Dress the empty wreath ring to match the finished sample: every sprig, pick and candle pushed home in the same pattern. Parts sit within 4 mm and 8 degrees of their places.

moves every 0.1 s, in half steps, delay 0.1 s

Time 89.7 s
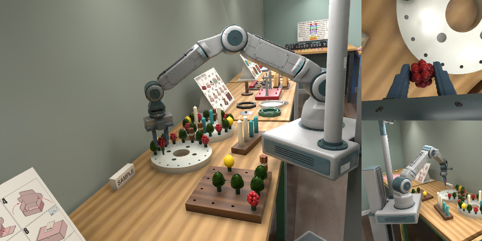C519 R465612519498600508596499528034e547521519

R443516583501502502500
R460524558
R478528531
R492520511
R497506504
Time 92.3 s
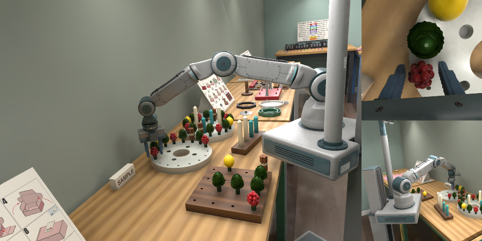C519 R457630532498600509596500527049e540540524

R502464499
R510444488500498500500
R522440473500496500500
R543450447500494500500e530426489
R559468427500492500506
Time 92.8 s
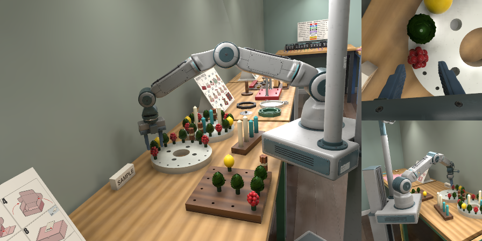C519 R461618526497600509596500530049e544527522

R567482416499490498500
R568488414499488498500
R569492415499488498500
R570492417500488500500
R570492417500488500500
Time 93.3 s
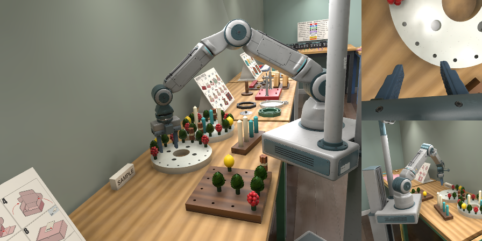C519 R479615504496600509592500539055e554510514

R571492415500486500500
R569492415499486498500
R570492417499488498500
R568494418499488498500e528470470
R569494415500488500500e528474470
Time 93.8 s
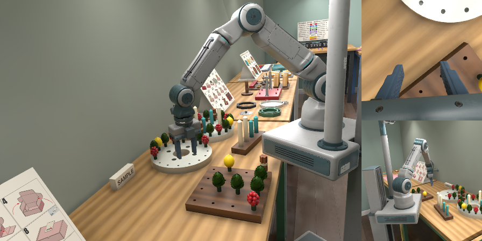C519 R497613482496600508587500550055e563500504

R569492415500488500500e529476465
R569492415499490498500
R566494417499492498500
R561498426500494500500
R544508446500496500500
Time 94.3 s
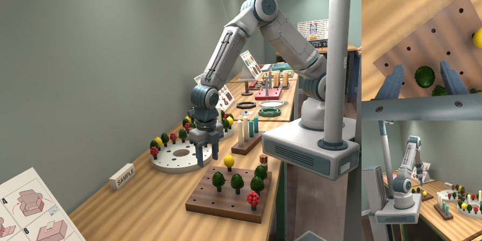C519 R514612460495600508582500557055e570495494

R528516468
R512514487
hold
hold
R498514501
